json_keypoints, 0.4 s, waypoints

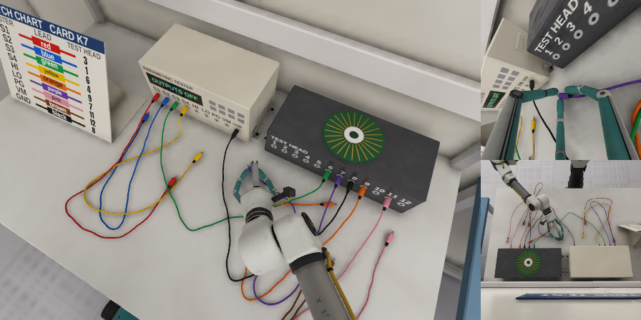R 681 -167 34, 72 41 -57, -49 -28 -82, 18, tips 0 -13 198, 15 7 199, -15 8 199. Base. Camera 386 -288 724, 40 21 -89, 47 -88 0
{"arm": {"points": [595.7, -216.5, 101.7, 690.9, -162.0, 49.4, 672.1, -172.7, 18.0], "thumb": [0.0, -12.6, 197.9], "index": [15.1, 7.0, 199.0], "middle": [-15.4, 7.6, 199.0]}, "base": [0.0, 0.0, 0.000]}

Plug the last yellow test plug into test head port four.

{"arm": {"points": [555.4, -163.1, 163.1, 660.7, -123.5, 112.8, 629.0, -134.9, 68.4], "thumb": [0.0, -23.9, 199.7], "index": [20.9, 12.0, 199.9], "middle": [-21.3, 12.2, 200.0]}, "base": [0.1, 0.4, 0.000]}
